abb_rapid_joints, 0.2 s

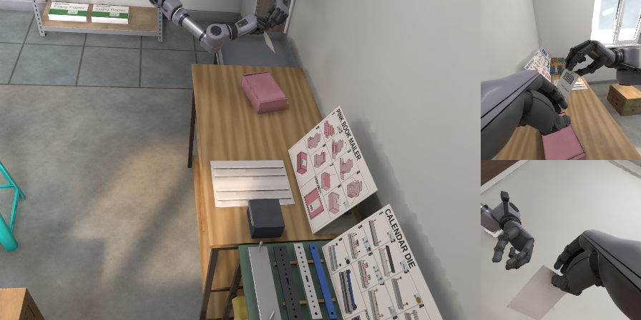R joints -6 -3 82 -74 61 68, 446 -24 1163, 47 74 -47, 25 40 88, 10, tips 15 34 124, 22 59 125, 5 60 125, -11 40 66, -27 38 60. L joints -3 13 94 -111 71 145, 400 89 1126, -19 -57 -80, -80 56 -21, 11, tips 15 -34 124, 22 -60 125, 5 -60 125, -11 -40 66, -27 -38 60. Torso joints 736. Base. Camera 1165 -1424 2039, -30 61 -73, 81 57 14
T_ROB_R: MoveAbsJ [-6.1,-3.3,81.5,-74.5,61.3,67.8], vmax, fine, tool0;
T_ROB_R: g_MoveTo 10.1;
T_ROB_R: Set_thumb [15.4,34.3,124.1];
T_ROB_R: Set_index [21.5,59.3,125.2];
T_ROB_R: Set_middle [5.0,59.5,125.3];
T_ROB_R: Set_ring [-11.3,40.0,65.9];
T_ROB_R: Set_little [-27.1,37.8,59.7];
T_ROB_L: MoveAbsJ [-2.6,13.0,94.3,-110.7,70.9,144.9], vmax, fine, tool0;
T_ROB_L: g_MoveTo 11.5;
T_ROB_L: Set_thumb [15.4,-33.7,124.2];
T_ROB_L: Set_index [21.6,-60.4,125.5];
T_ROB_L: Set_middle [5.0,-60.0,125.3];
T_ROB_L: Set_ring [-11.3,-40.0,66.5];
T_ROB_L: Set_little [-27.1,-37.9,59.7];
Set_torso [735.6];
Set_base [0.0,0.0,0.0];

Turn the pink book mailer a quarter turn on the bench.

T_ROB_R: MoveAbsJ [-6.2,-3.3,82.1,-74.7,61.1,68.3], vmax, fine, tool0;
T_ROB_R: g_MoveTo 10.4;
T_ROB_R: Set_thumb [15.8,34.2,124.0];
T_ROB_R: Set_index [21.2,59.5,125.2];
T_ROB_R: Set_middle [5.0,59.7,125.4];
T_ROB_R: Set_ring [-11.5,40.2,65.4];
T_ROB_R: Set_little [-27.1,37.8,59.8];
T_ROB_L: MoveAbsJ [-2.6,13.1,94.7,-110.7,71.1,145.4], vmax, fine, tool0;
T_ROB_L: g_MoveTo 11.6;
T_ROB_L: Set_thumb [15.2,-32.9,124.3];
T_ROB_L: Set_index [21.7,-60.4,125.5];
T_ROB_L: Set_middle [5.0,-60.8,125.3];
T_ROB_L: Set_ring [-11.3,-40.0,66.9];
T_ROB_L: Set_little [-27.0,-38.3,59.4];
Set_torso [710.0];
Set_base [0.1,0.0,0.0];
